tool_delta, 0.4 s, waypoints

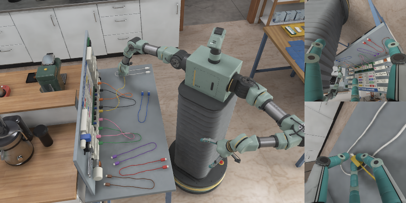R -312 1470 1672, -16 78 61, 20 63 -75, 16, tips 0 -24 146, 12 3 148, -11 3 148. L 284 1205 711, -41 85 34, -23 27 -94, 142, tips 0 82 147, 71 -41 147, -71 -41 147. Base. Camera 1491, -3 74 67, 100 4 0

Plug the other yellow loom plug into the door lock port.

R512470423494454516485t500500500i487499495m513498495 L500500500 B500500500
